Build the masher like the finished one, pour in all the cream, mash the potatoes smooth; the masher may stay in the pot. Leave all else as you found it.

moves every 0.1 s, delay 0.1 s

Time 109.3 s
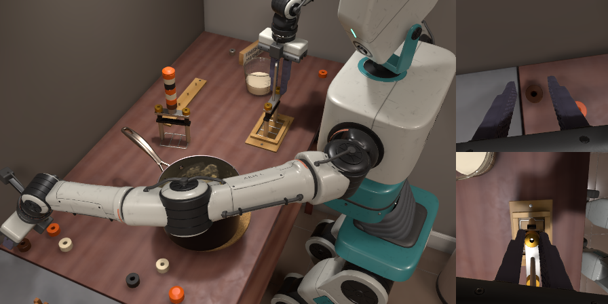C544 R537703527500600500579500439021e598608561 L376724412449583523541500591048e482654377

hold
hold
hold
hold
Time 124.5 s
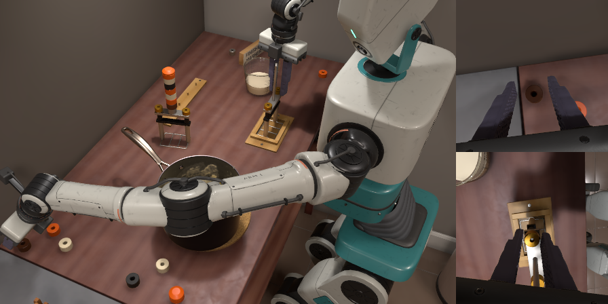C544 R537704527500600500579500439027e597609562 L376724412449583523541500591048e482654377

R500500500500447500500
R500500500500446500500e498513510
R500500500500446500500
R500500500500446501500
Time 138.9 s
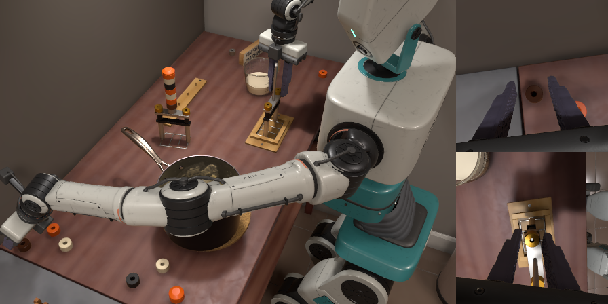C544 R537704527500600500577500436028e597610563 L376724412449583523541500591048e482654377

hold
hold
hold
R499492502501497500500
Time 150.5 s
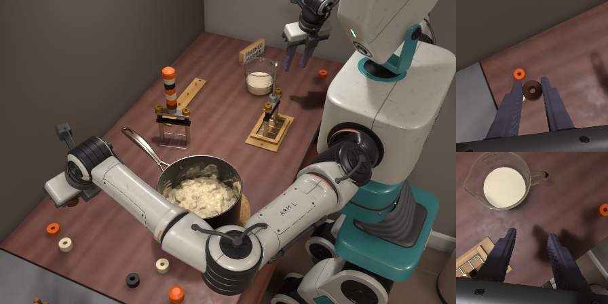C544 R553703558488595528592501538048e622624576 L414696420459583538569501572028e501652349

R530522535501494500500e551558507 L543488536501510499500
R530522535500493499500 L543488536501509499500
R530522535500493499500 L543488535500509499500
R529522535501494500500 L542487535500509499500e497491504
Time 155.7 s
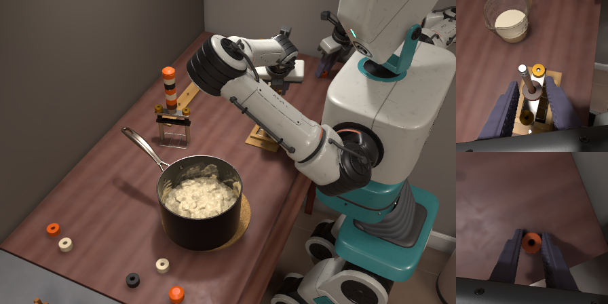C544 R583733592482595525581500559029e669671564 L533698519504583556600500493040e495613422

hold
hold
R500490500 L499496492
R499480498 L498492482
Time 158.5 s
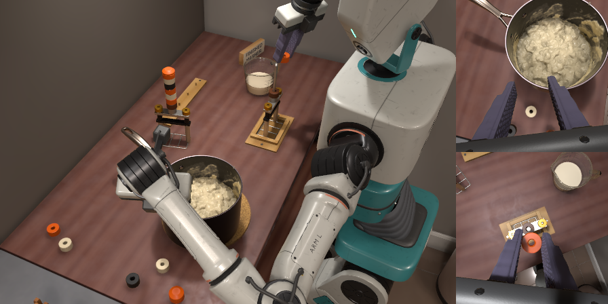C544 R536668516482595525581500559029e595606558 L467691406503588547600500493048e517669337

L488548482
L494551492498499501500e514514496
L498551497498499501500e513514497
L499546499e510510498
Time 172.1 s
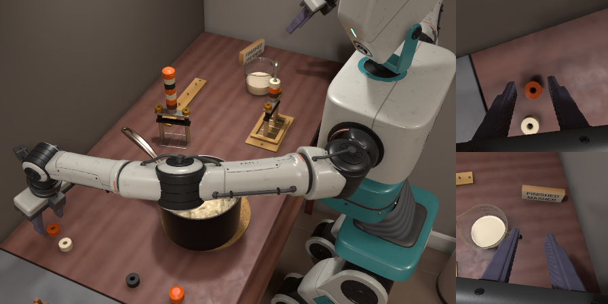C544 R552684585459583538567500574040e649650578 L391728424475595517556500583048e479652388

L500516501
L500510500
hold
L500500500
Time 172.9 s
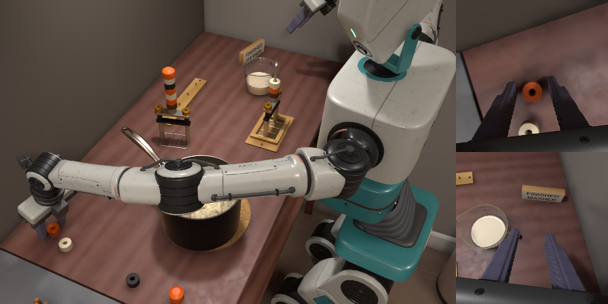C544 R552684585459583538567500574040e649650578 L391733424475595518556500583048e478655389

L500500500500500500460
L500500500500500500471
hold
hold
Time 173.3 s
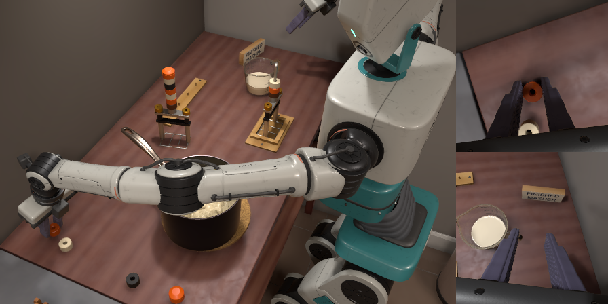C544 R552684585459583538567500574040e649650578 L391733424474595517556500583028e478655389

hold
hold
L503491498500501500500
L506481497500502500500
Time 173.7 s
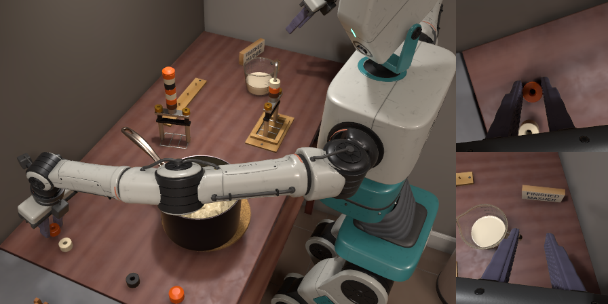C544 R552684585459583538567500574040e649650578 L391733424475595517556500583028e478655389

L509467494500503500500
L512458493500504500500
L515451493500505500500
L518450495500506499500
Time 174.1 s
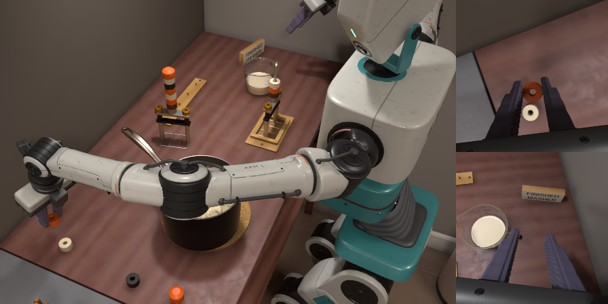C544 R552684585459583538567500574040e649650578 L395718421475595519560500580028e481648381

L524453501500506499500e513479482
L531459509500507499500
L537469518500507499500
L541478526500506499500
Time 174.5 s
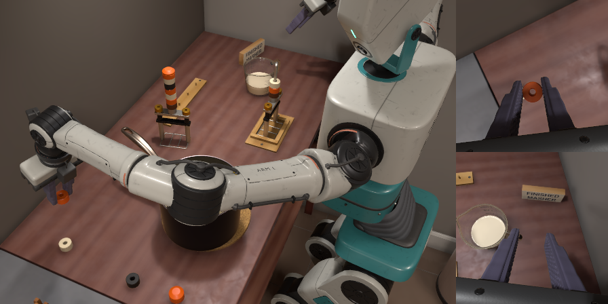C544 R552684585459583538567500574040e649651578 L407698423477595521568500574028e487639372

L543485530500506500500
L544489532500506499500
L544491533500505499500e505491497
L543491533500505499500e504489500
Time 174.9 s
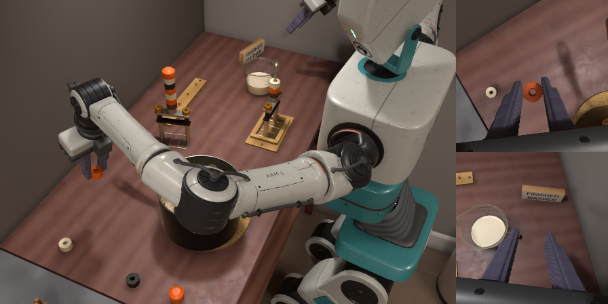C544 R552684585459583538567500574040e649651578 L426692436479595523574501568028e491637366

L543490533500506499500
L544490533500506499500
L544491533501506499500
L543491533501506499500
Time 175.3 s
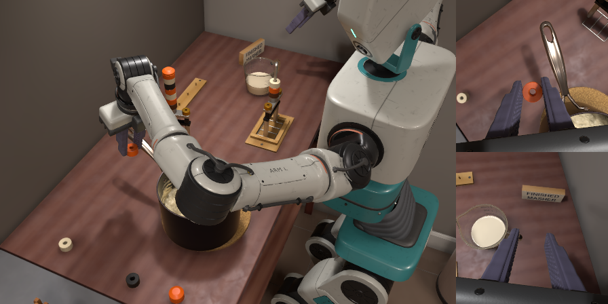C544 R552684585459583538567500574040e649650578 L445688450480595524579501561028e492632367

L543490532500506499500e500484514
L544490532500505500500e501481516
L544490533500505500500e500482518
L543490533501506499500e500482521
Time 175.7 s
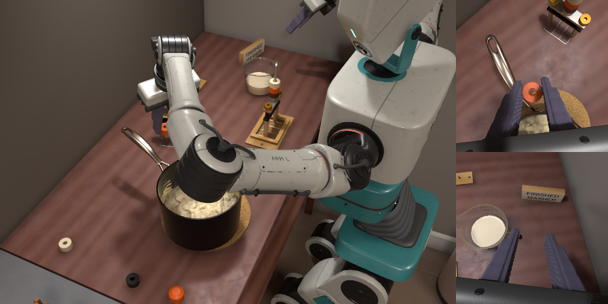C544 R552684585459583538567500574040e649651578 L464684464482595525584501555028e492626373

L543490532501506499500
L543490532500506499500
L544490533500506500500
L543490533501506500500
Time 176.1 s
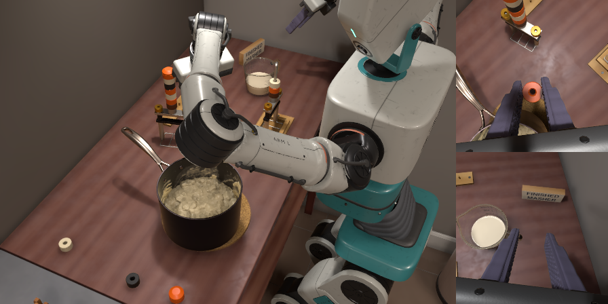C544 R552684585459583538567500574040e649650578 L483679478485595527588501547028e492618383

L543490532501505499500e508481531
L543490532500505499500
L544490533500506500500
R500500500 L544490533501506500500
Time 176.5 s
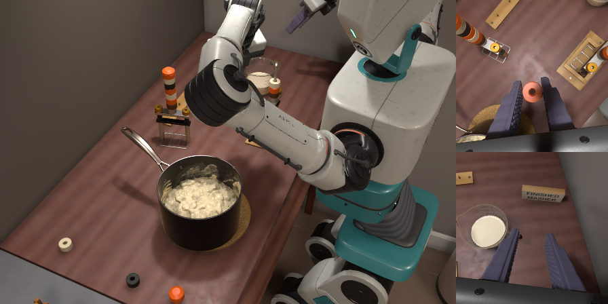C544 R552684585459583538567500574040e649651578 L502675492487595528592501540028e496609398

L543490532501506499500
L542490531501506499500e517487535
L541491530500505500500
L538492528500504500500
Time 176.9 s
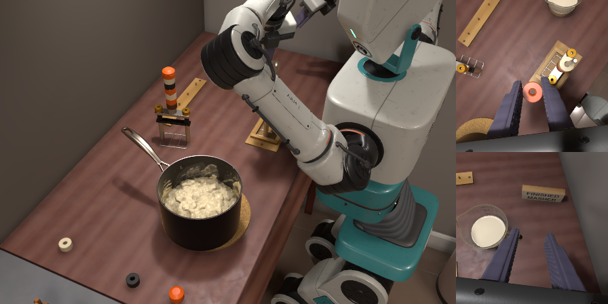C544 R552684585459583538567500574040e649651578 L521671506490595529595500532028e502603414

L529494521501504500500
L518496514501503499500
L508497507
hold
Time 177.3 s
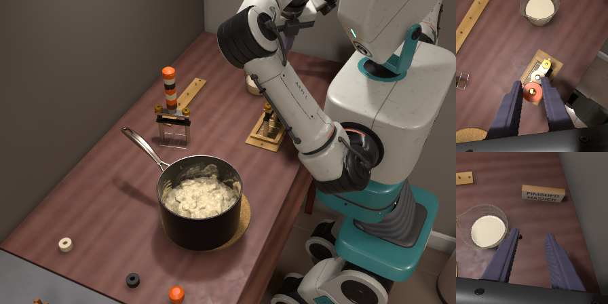C544 R552684585459583538567500574040e649651578 L532668514491595529596500528028e508601425

L500500500
hold
L500500501
L500503508
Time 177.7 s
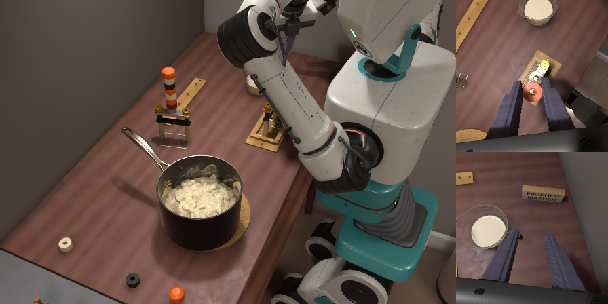C544 R552684585459583538567500574040e649651578 L532668514492595530596500528028e508601425

L501506514
L501508512
L501508507501500501500
L500510503
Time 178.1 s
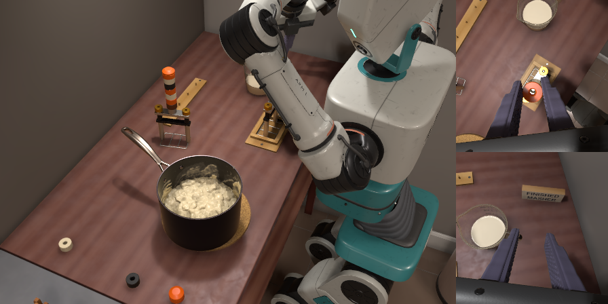C544 R552684585459583538567500574040e649651578 L532671519492595529596500528028e509602429

L500514500
L500523500
L500531500
L500530500
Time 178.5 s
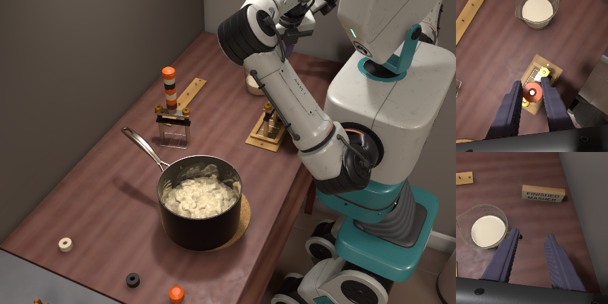C544 R552684585459583538567500574040e649651578 L532679519491595530596500528028e508603431

L500522500500500500511
L500511500
L500503500
hold
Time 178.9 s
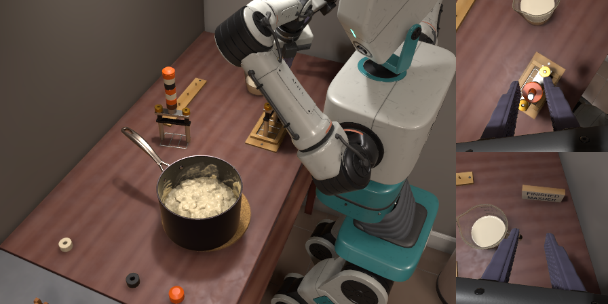C544 R552684585459583538567500574040e649651578 L532687519491595530596500528040e507605433

hold
hold
L502496492
L504492483e501492485
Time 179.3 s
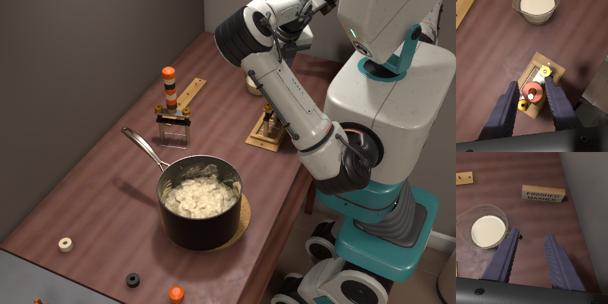C544 R552684585459583538567500574040e649651578 L532687519491595530596500528039e507605433

L502488471e499490473
L498487461500500500508e494492462
L488491455e488498455
L477496455e484505451
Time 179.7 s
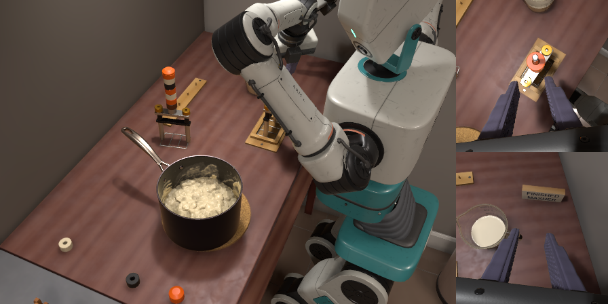C544 R552684585459583538567500574040e649651578 L532682505491595531596501528039e506602422

L470501456e482512450
L468503457e484516449
L468503457e487520449
L467503457e491523449
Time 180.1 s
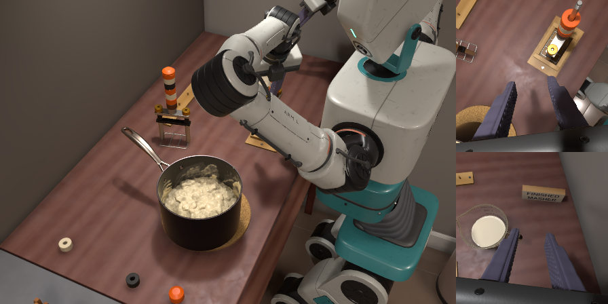C544 R552684585459583538567500574040e649651578 L520682486491595531596500528047e498606399

L467503458e494526449
L467503458e498529451
L467503457e502532453
L468503457e505534455
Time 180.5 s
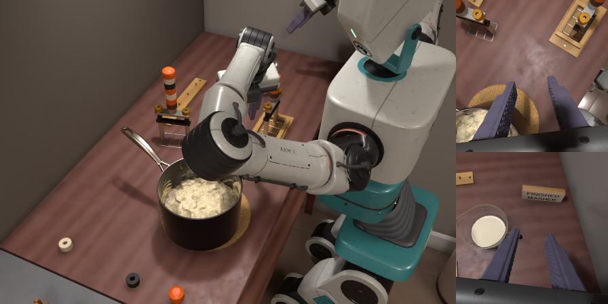C544 R552684585459583538567500574040e649651578 L505683468491595531596500528047e496618376

L467503457e508535459
L467502457
L467502457
L466502458
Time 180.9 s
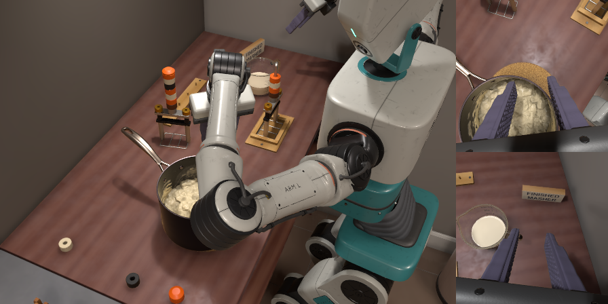C544 R552684585459583538567500574040e649650578 L492684449492595531596500527047e499634357

L466503458
L466503457
L467503457
L467502457
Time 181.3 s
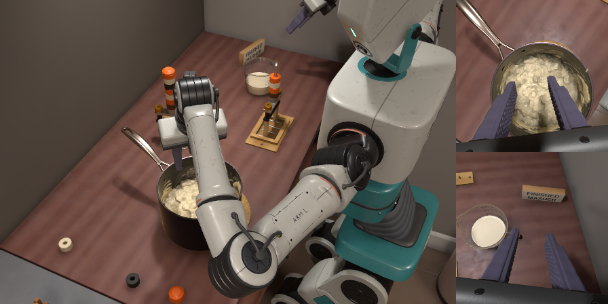C544 R552684585459583538567500574040e649650578 L478685431492595531596500527047e505650346

L466502457
L466502457
L466503456
L467504457
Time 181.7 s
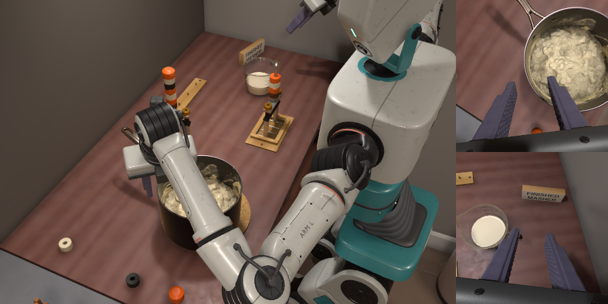C544 R552684585459583538567500574040e649650578 L464687413492595531596499527047e510659341

L467507458
L468513460e502506500
L473526466e503510499
L480538475e507513497
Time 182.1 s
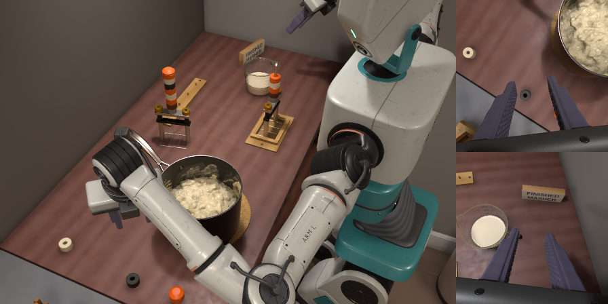C544 R552684585459583538567500574040e649651578 L450691395492595531596499527047e512662339

L488547485e509514496
L495551494e509513496
L498550498e510513496
L499545499e509507496
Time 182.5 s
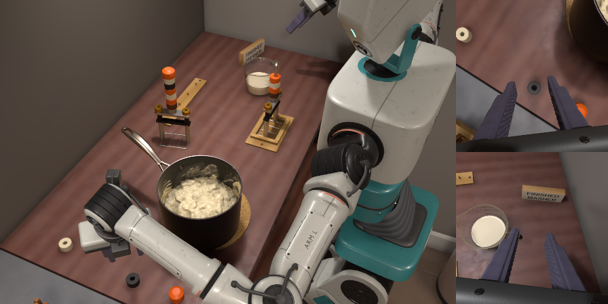C544 R552684585459583538567500574040e649650578 L446712390492595530596500527047e516668338

L499533500
L500522500
L500511500
hold
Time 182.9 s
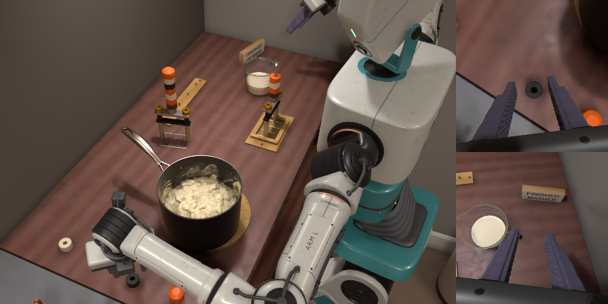C544 R552684585459583538567500574040e649650578 L446725390491595530596500527047e519670337

hold
hold
L500507500499500500500
L500515499e500494499
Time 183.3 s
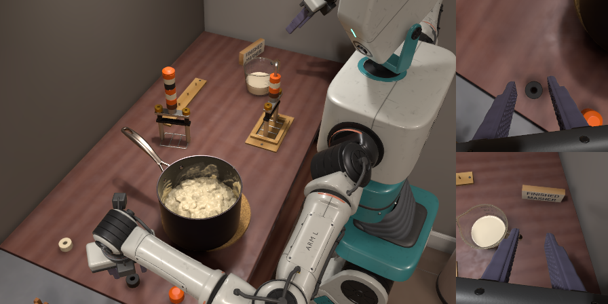C544 R552684585459583538567500574040e649650578 L446726390491595530596500528047e519670336

L500518499
L500516500
L500509500
hold
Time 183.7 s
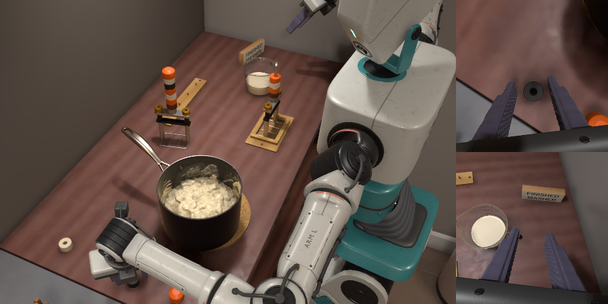C544 R552684585459583538567500574040e649651578 L446733390491595529596500527047e519668336

hold
L500500500500500500460
L500500500500500500460
L500500500500500500460
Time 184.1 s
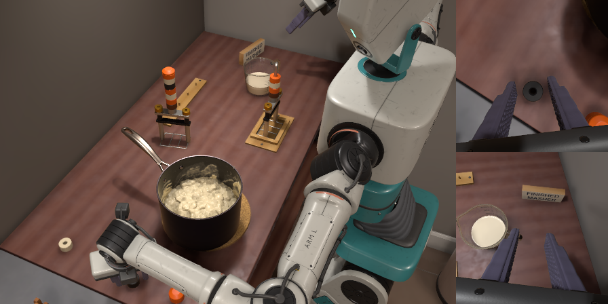C544 R552684585459583538567500574040e649651578 L446733390491595529596500527047e519668336

hold
L500500500500500500469
hold
hold
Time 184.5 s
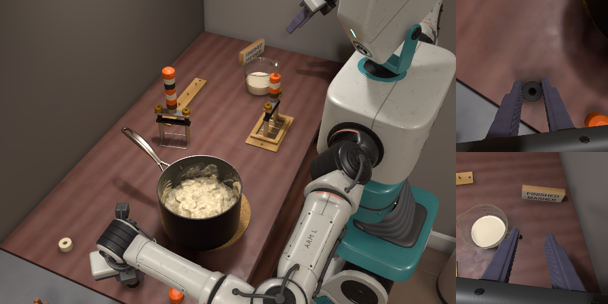C544 R552684585459583538567500574040e649651578 L446733390491595529596500527028e519668336

hold
hold
hold
hold
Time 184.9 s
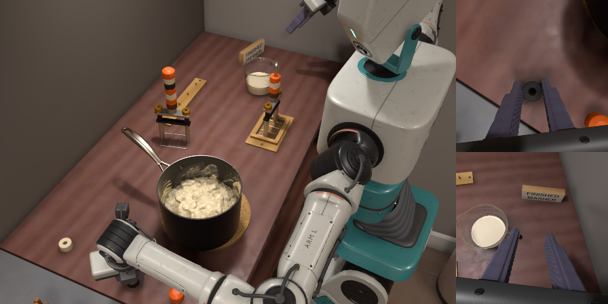C544 R552684585459583538567500574040e649651578 L446733390491595529596500527028e519668336

L500491500
L500480500
L500466500
L500455501
